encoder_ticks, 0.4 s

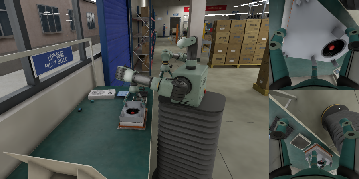R joints 103 75 -82 133 -119 128 65, 325 -344 1044, 1 1 -100, -63 78 0, 142, tips 0 -82 147, 71 41 146, -71 41 146. L joints 102 7 -110 92 -106 102 -138, 451 25 930, -10 22 -97, -99 11 13, 142, tips 0 91 140, 74 -42 144, -78 -44 141. Torso joints 358. Base. Camera -200 1107 1545, 48 -80 -36, -87 -50 -3
3220,2902,1114,3562,692,3501,2792,142,0,-82,147,71,41,146,-71,41,146,3205,2124,791,3094,838,3207,473,142,0,91,140,74,-42,144,-78,-44,141,358,0,0,2048

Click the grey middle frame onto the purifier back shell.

3220,2901,1113,3560,691,3500,2792,142,0,-82,146,71,41,146,-71,41,146,3197,2121,786,3088,835,3202,473,142,-2,62,149,47,-23,151,-48,-20,150,358,0,0,2048
